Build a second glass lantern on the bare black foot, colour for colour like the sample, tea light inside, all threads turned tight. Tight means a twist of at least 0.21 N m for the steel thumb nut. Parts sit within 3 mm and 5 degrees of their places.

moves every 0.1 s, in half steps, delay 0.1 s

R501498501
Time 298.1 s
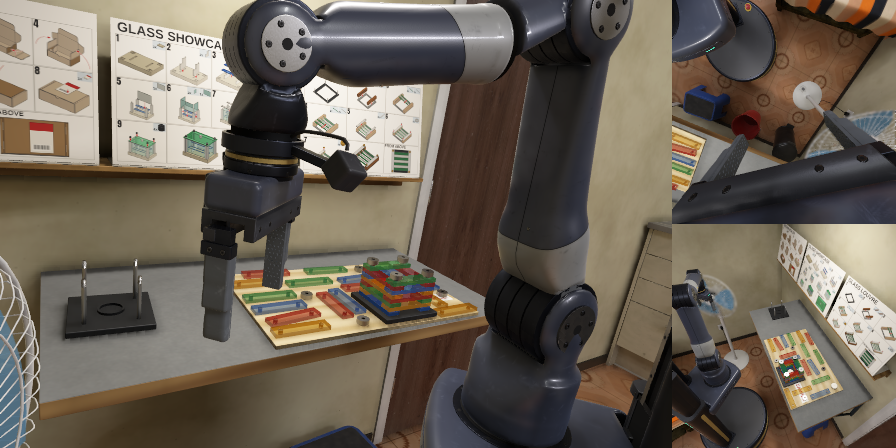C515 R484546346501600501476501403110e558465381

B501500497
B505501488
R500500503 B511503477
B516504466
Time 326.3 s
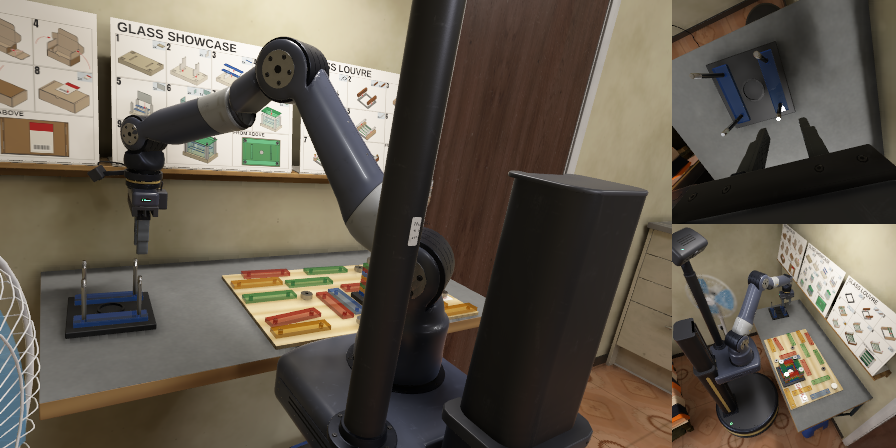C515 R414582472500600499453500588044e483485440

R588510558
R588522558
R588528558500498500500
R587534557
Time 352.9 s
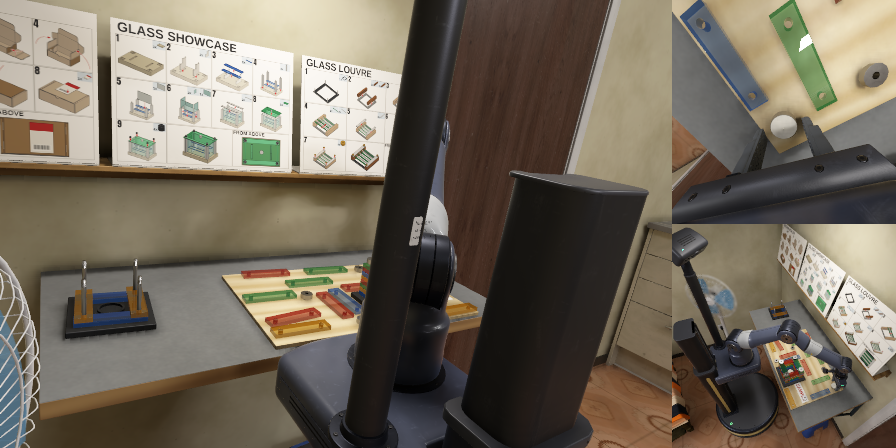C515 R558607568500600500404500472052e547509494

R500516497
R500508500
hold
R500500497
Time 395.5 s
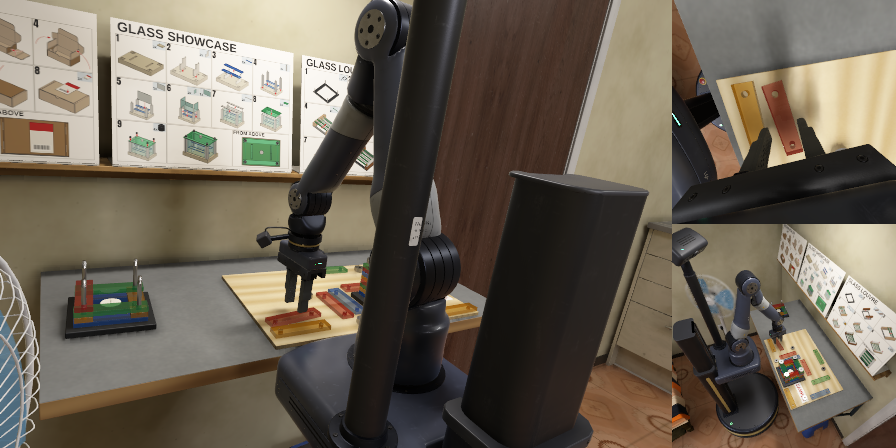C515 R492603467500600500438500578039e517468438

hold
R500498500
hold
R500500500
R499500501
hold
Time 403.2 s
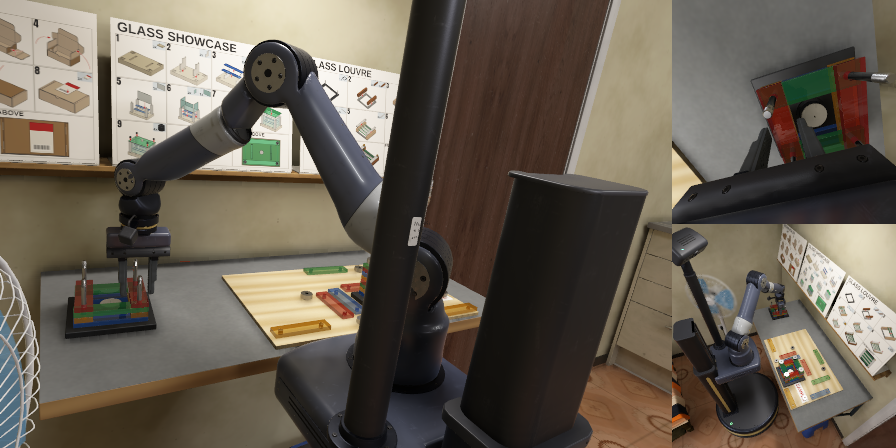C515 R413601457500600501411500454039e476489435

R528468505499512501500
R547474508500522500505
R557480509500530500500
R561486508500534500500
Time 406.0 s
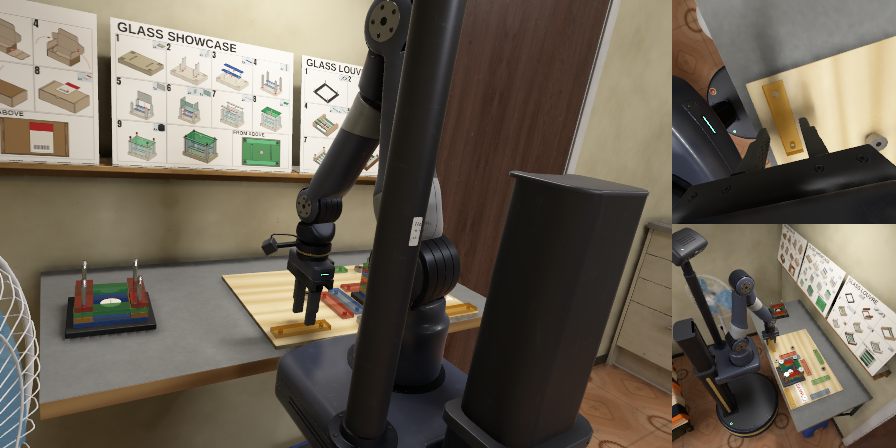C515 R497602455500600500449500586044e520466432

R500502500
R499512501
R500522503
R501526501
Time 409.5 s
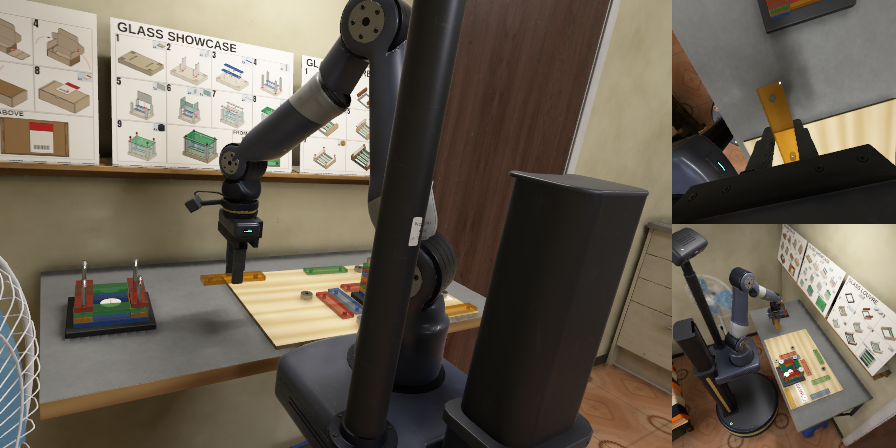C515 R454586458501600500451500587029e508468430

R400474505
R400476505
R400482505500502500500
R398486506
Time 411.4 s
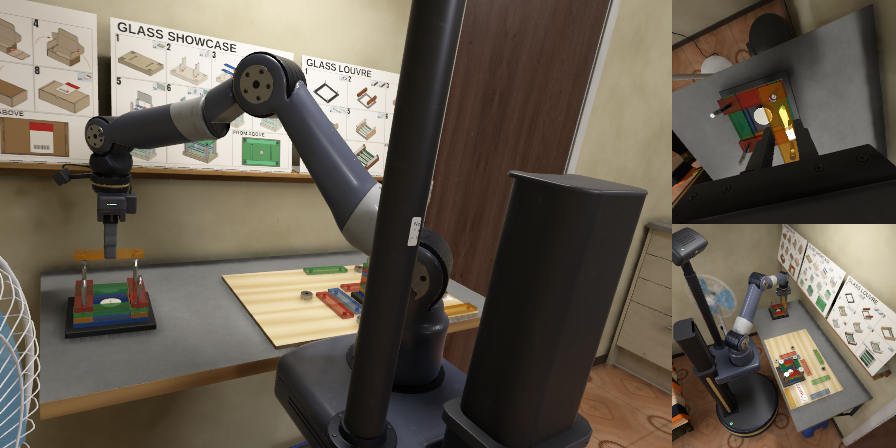C515 R397585461500600500454500589029e472493436

hold
hold
R501502499
R504506498500498500500
R504510498
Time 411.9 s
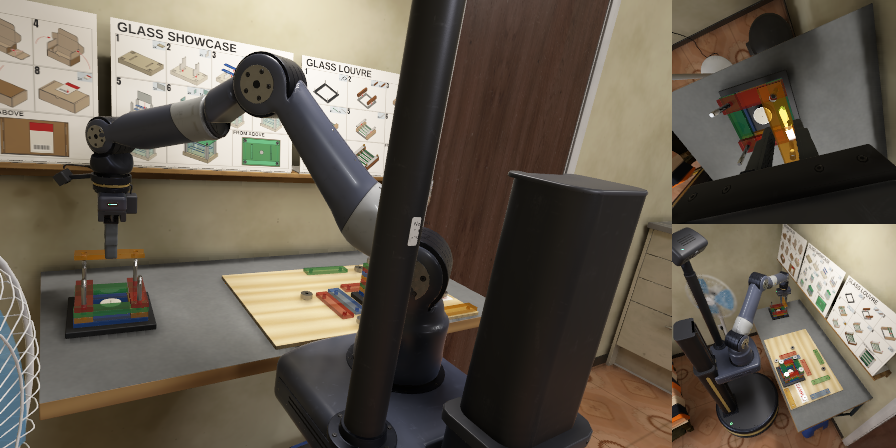C515 R397585462500600500454500589029e472494436

R503512500
R503520500
R503532500
R503542500
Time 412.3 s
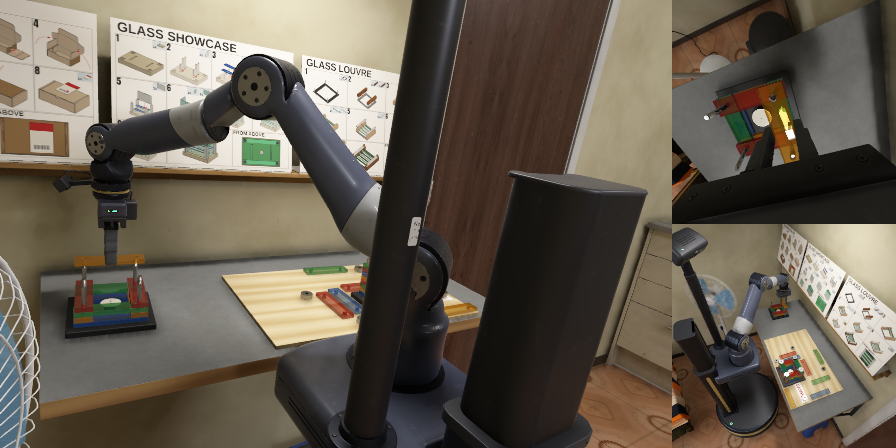C515 R398589462500600500453500588029e471495437

R501544499
R500532500
R503518500499500501510
R503506500
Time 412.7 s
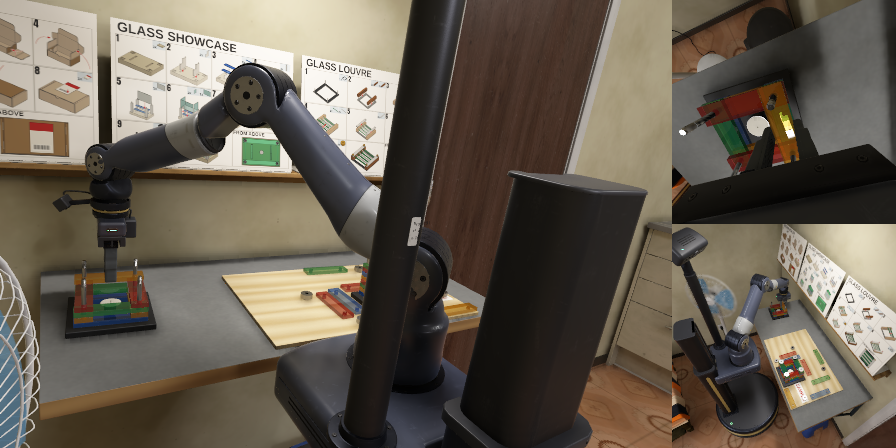C515 R397598461501600500453500588029e468498437

hold
hold
hold
hold
R503478500
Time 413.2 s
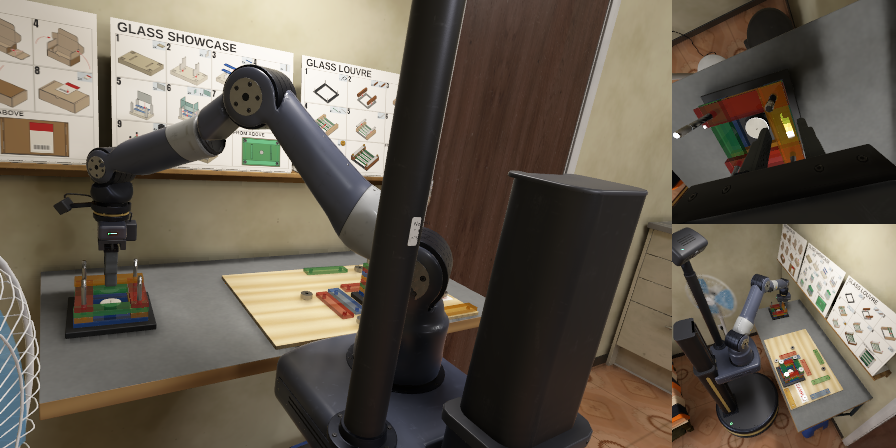C515 R398599462500600499453500588039e468498438

R506456500
R523438505
R544432508
R571436515
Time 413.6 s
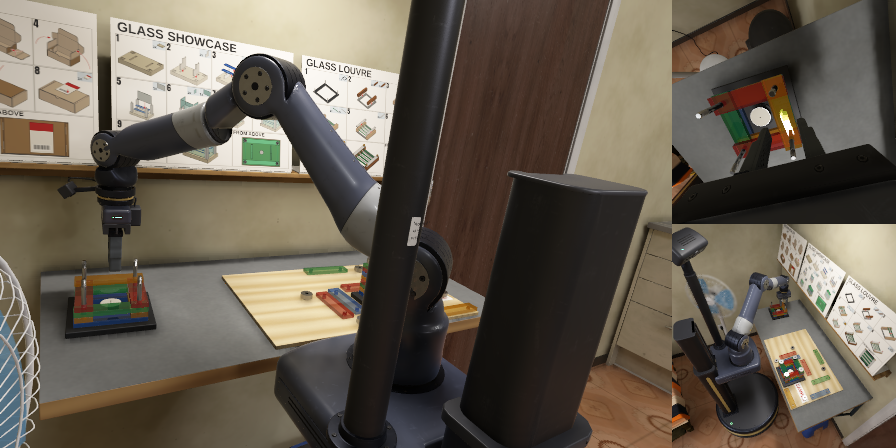C515 R402587463500600500453500588039e474491437

R591448520501500499505
R600460522
R603466522500500500500
R607470523
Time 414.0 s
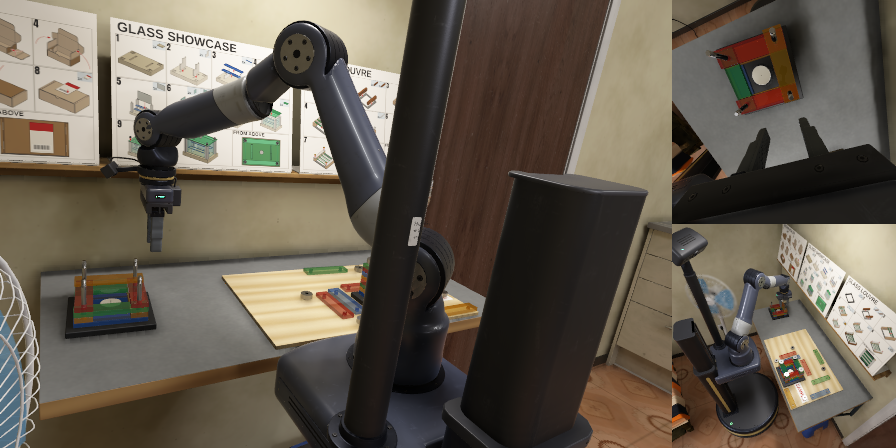C515 R423577467500600500453500588044e491478436

R608474525
R607478523
R607482523501498499500
R606484525
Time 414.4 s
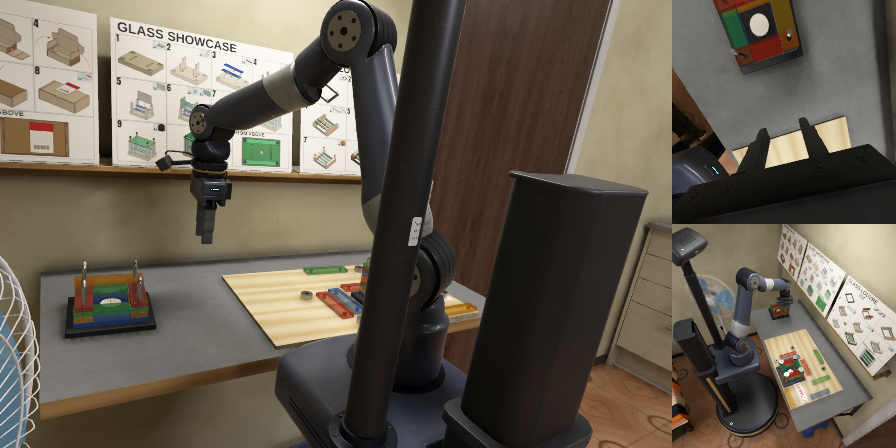C515 R446572472499600500452499588044e508469433

R608484525
R608486525
R608488525
R608490525
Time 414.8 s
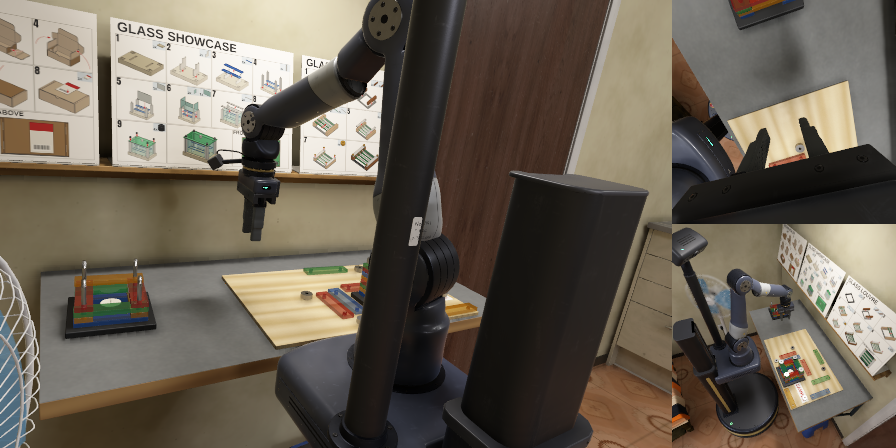C515 R469569477499600500452499588044e522465428

R608492525
R607494526500498497500
R610494526
R610496526
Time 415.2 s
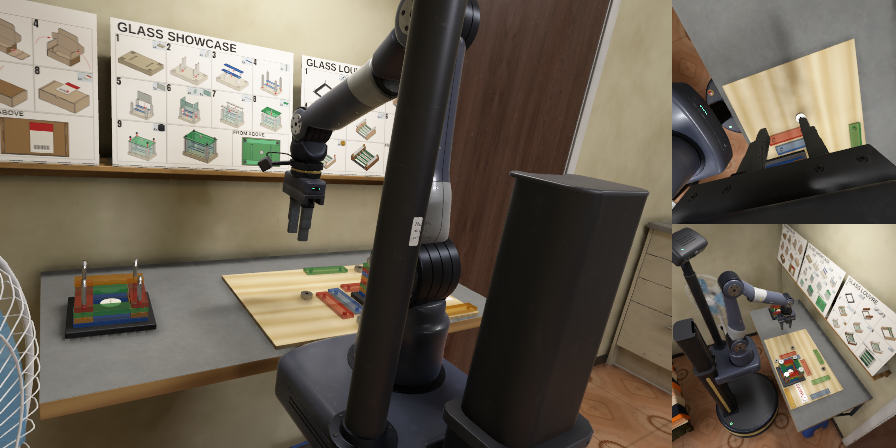C515 R493568482499600500451500587044e532463422

R608498528
R610500529
R608502528
R610504526
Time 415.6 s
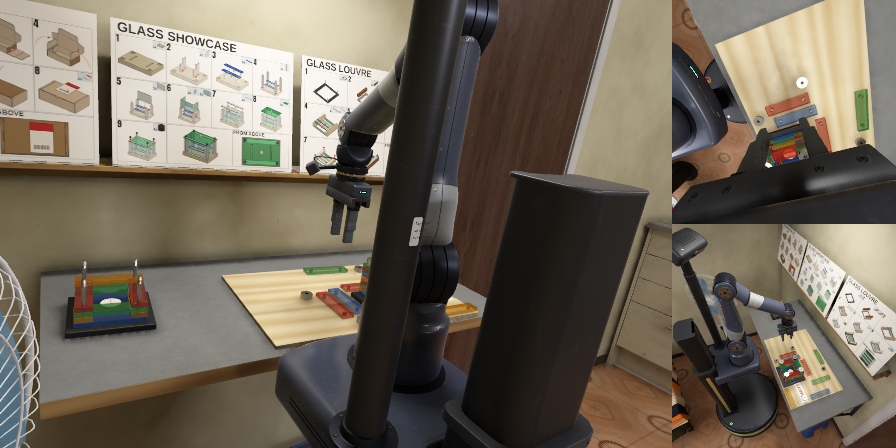C515 R517568487499600500451500587044e536463419

R608506525501498499500
R610508526
R608510528
R610514529
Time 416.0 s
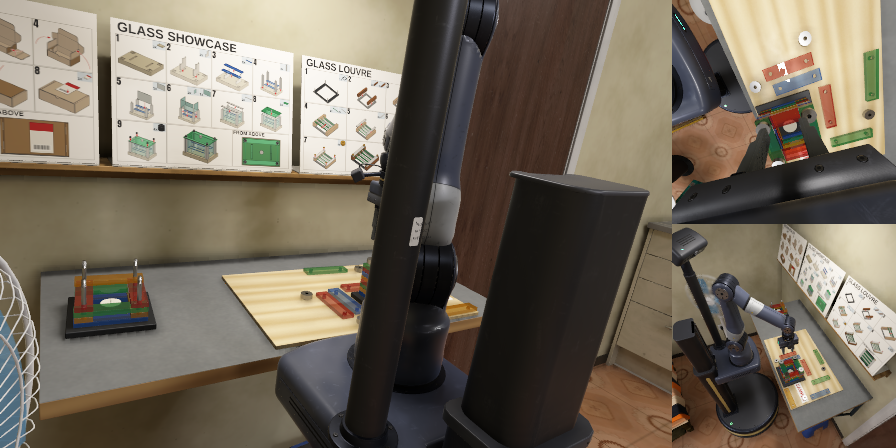C515 R540570492498600500451499587044e537463423

R608516528
R607520526501498496500
R606526525
R606532525
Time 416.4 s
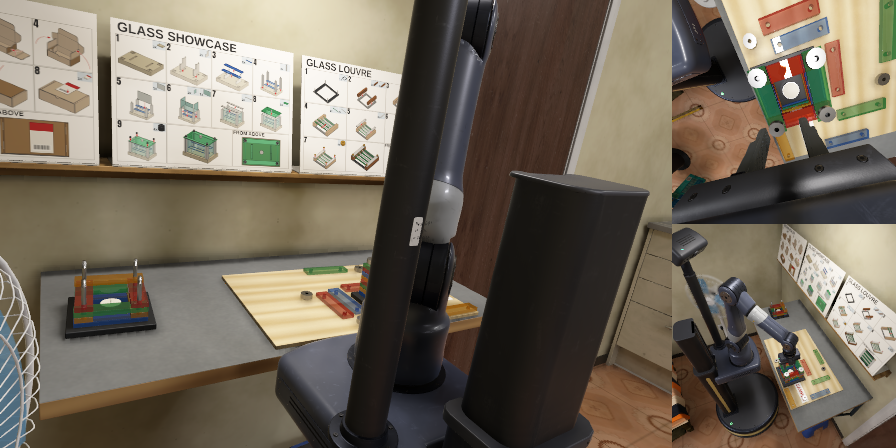C515 R560574496499600500450499587044e541464430

R604540526
R598552524
R586564523
R563580518
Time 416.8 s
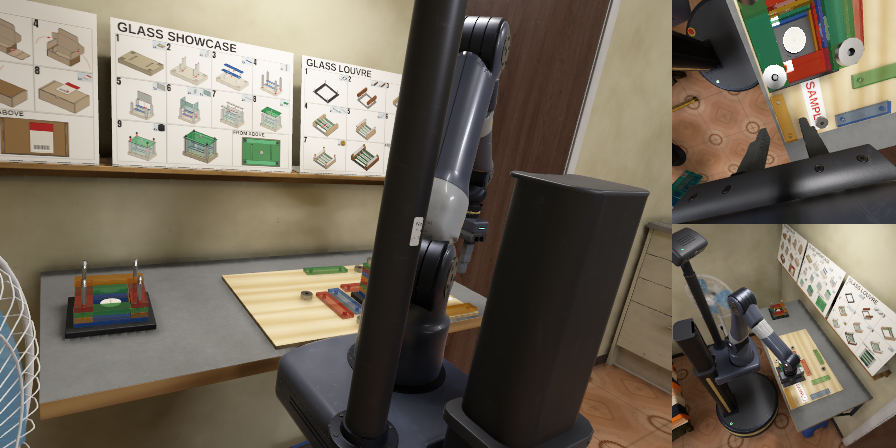C515 R582583501499600500450499587044e551468443

R541590511
R521574506500500497500
R509554503
R500528500
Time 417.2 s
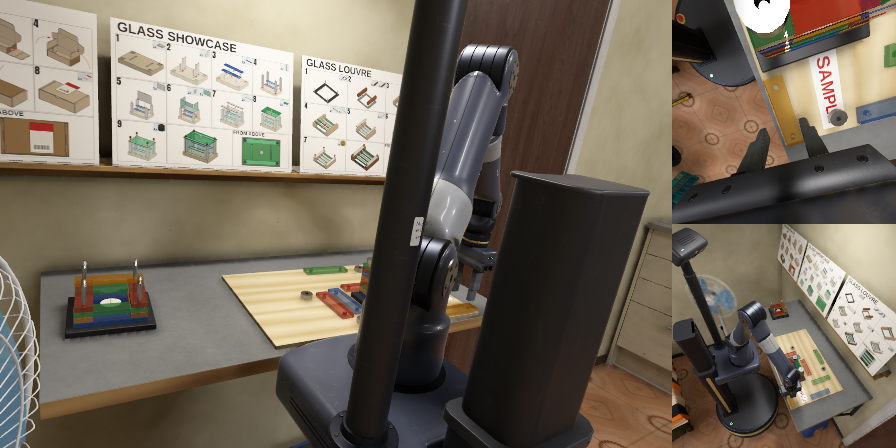C515 R590601503500600500450500587044e562477457

hold
hold
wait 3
R497500500
hold
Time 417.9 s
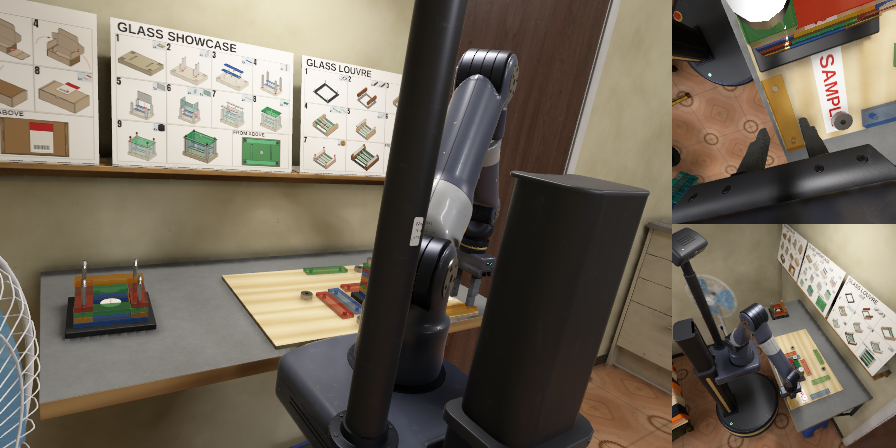C515 R589603503500600500450500587044e562477458

hold
R499500499
hold
R499502499
R493512499500498500500
R489522500500496500500
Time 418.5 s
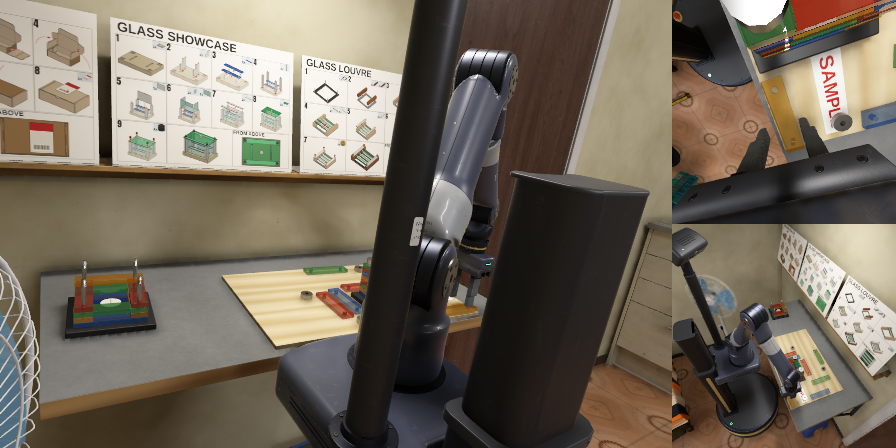C515 R589603503500600500450500587044e562477458

R492518500500496500500
R496512499
R499512499
R499516499
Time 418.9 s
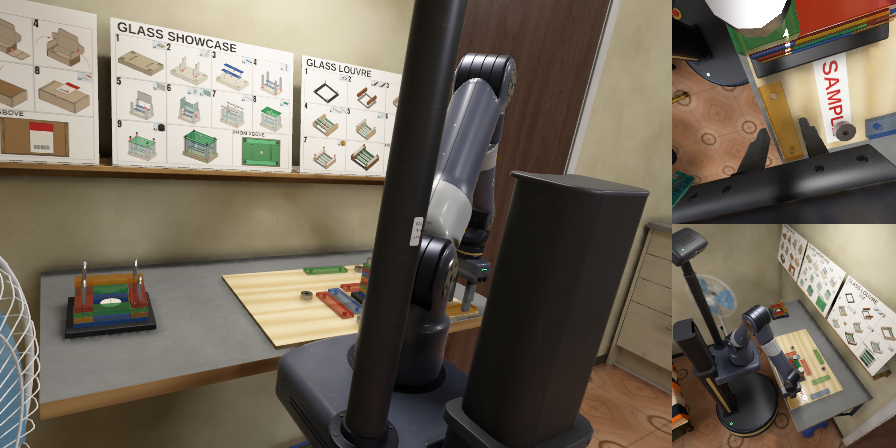C515 R587607503500600500448500585044e563479461

R500512500
R500508500
hold
hold
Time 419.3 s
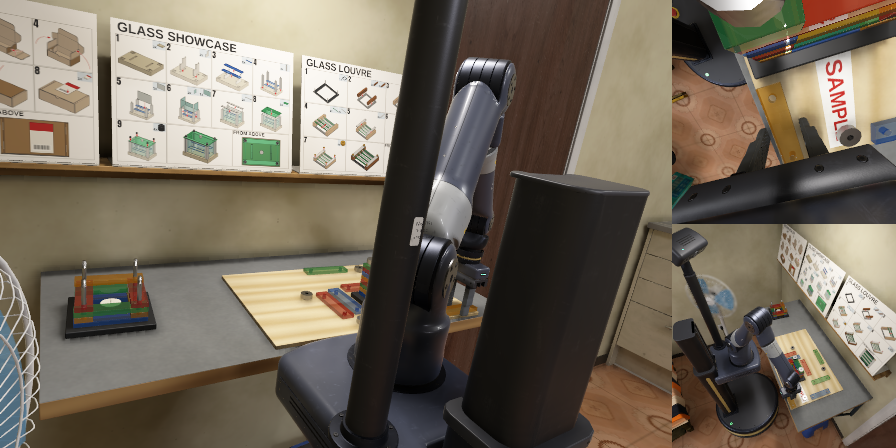C515 R587610503500600500448500585044e564480462

R499500499500500500475
hold
hold
R500498500
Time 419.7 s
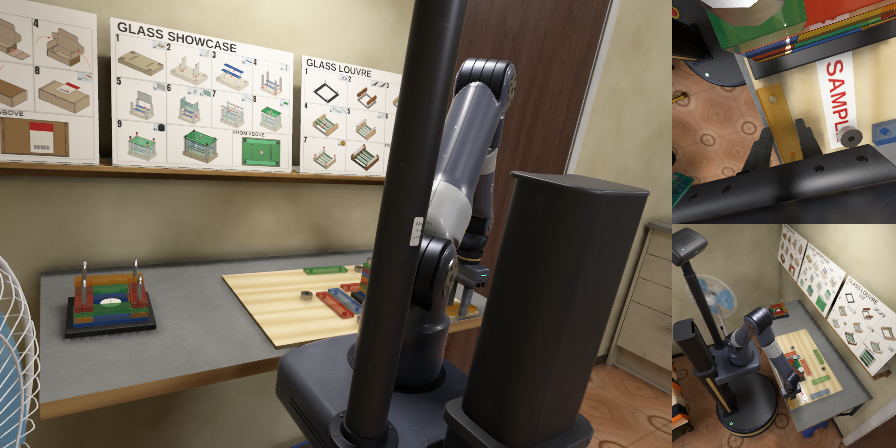C515 R587610503500600500448500585030e564480462

hold
hold
R499478499
R499454499
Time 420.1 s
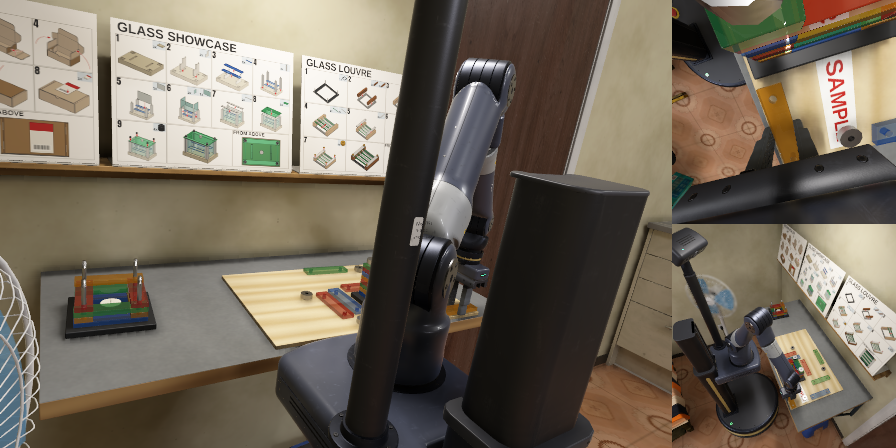C515 R587608503500600500448500585029e563480461

R499426499
R499408499
R499402499
R496410496
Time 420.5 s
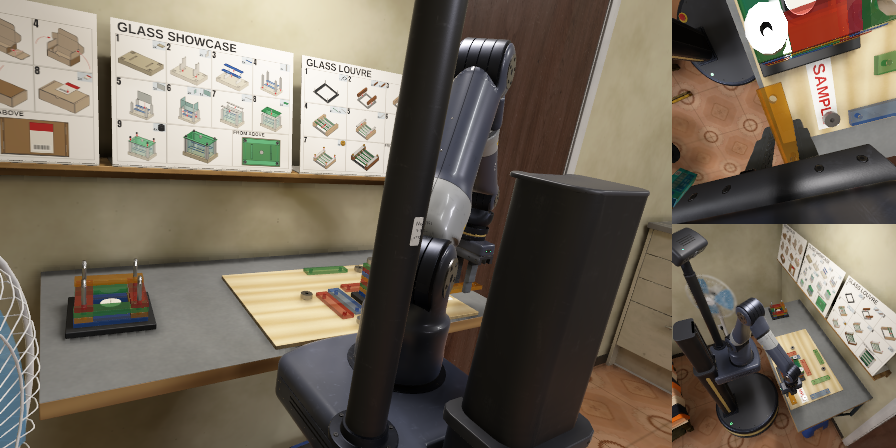C515 R587590503500600500448500585029e557472450

R474434490
R448456482
R424470473
R407478468
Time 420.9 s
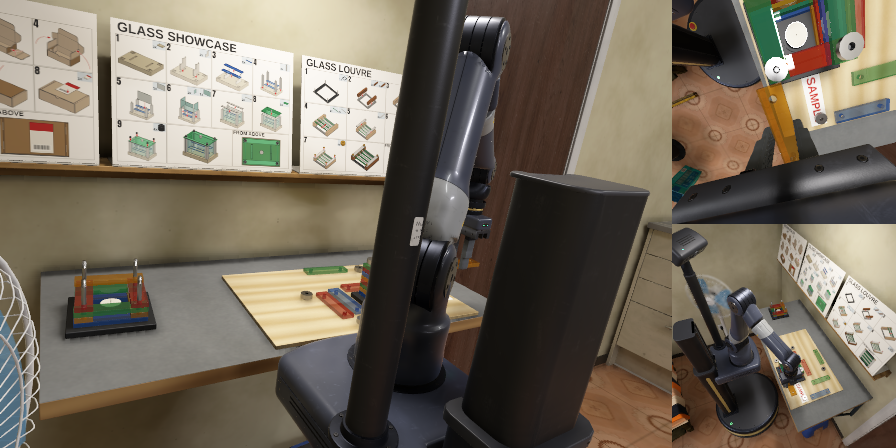C515 R577579499500600500448500585029e548467440

R400484464501502501500
R397488464
R395490462499502501500
R395492462
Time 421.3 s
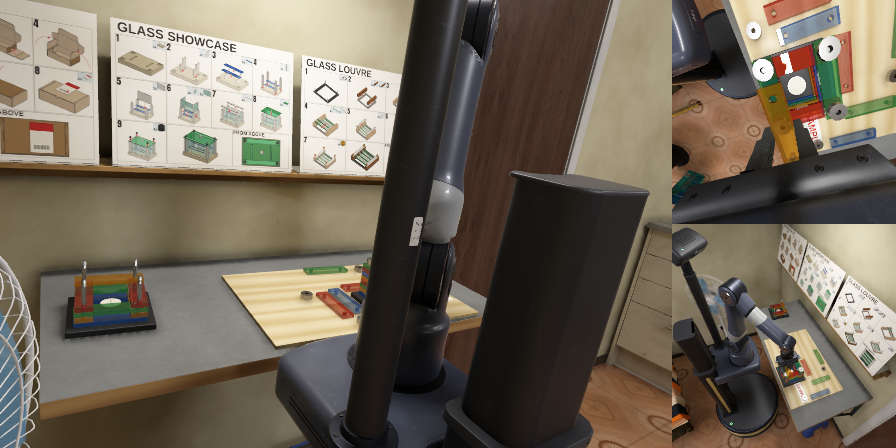C515 R555576492501600500449500586029e540463427

R397494464
R397494464500500503500
R395496462500502503500
R395496462
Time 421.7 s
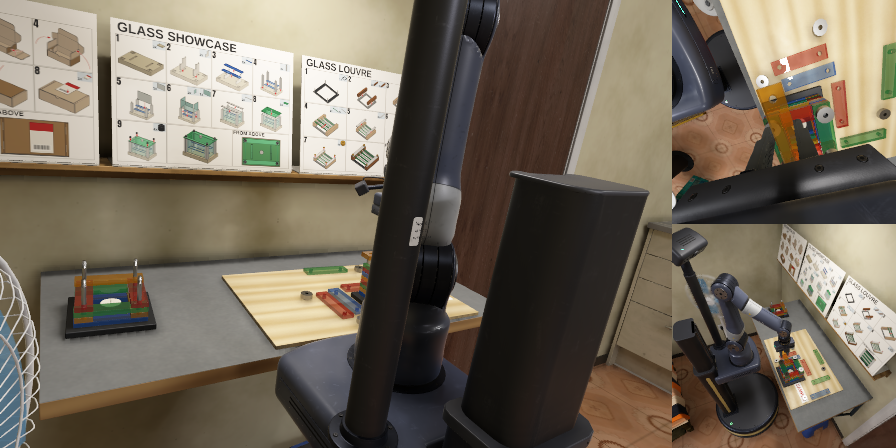C515 R535574485501600500449500586029e537463420

R397498464
R397500464
R396500465
R396500465499502504500
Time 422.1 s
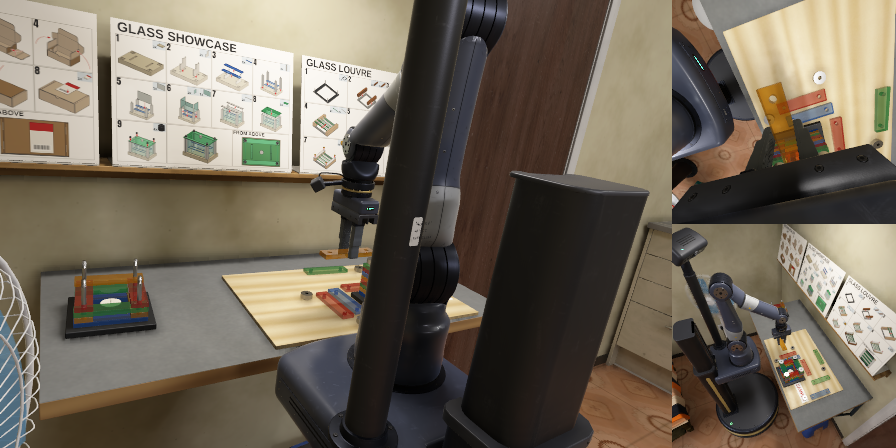C515 R510574476501600500450500587029e537462416

R396500465
R397500464
R395502462
R396504465499502501500
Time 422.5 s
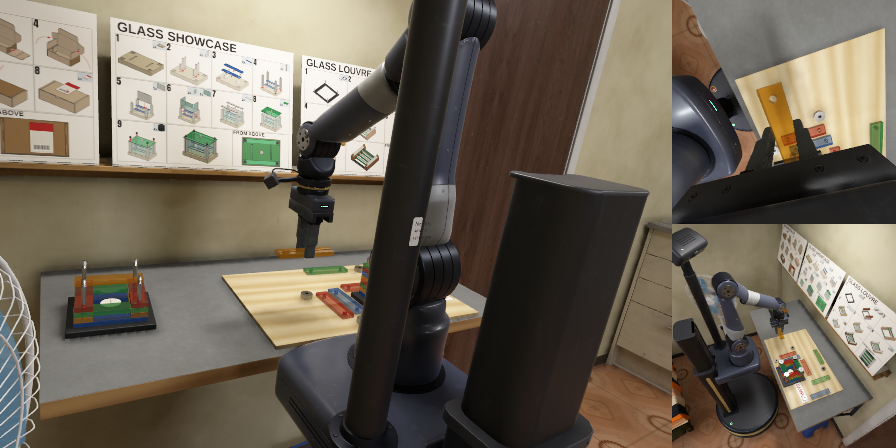C515 R487574468501600500451500587029e532463420

R396504465
R397504464
R397506464
R397508464500502503500
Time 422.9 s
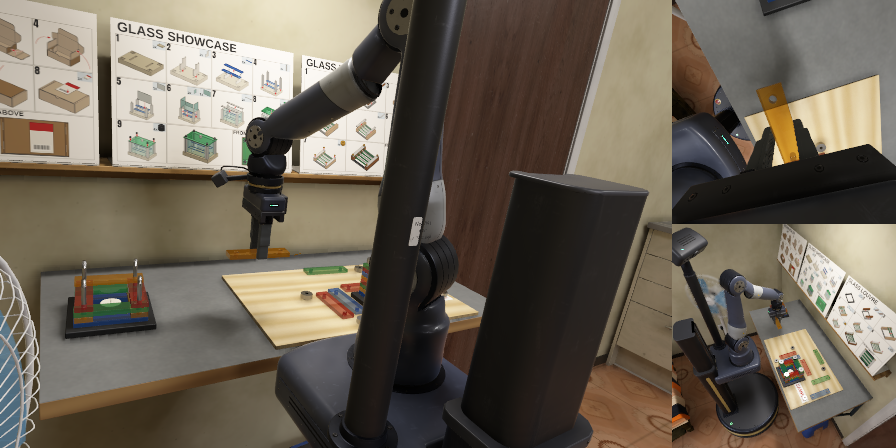C515 R464575460501600500451500587029e521464425

R398508465
R398508465
R396512465499502501500
R397514464
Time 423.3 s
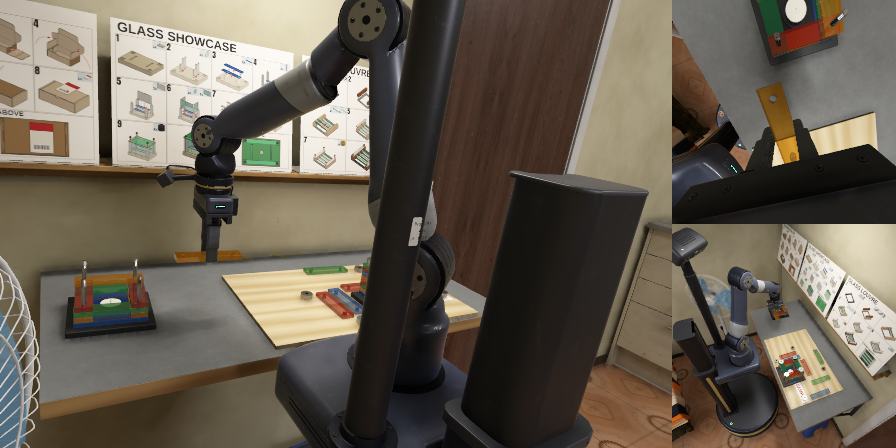C515 R445577454501600501452500588029e510467427

R398514465
R398516465
R401518465
R407520468499502501500
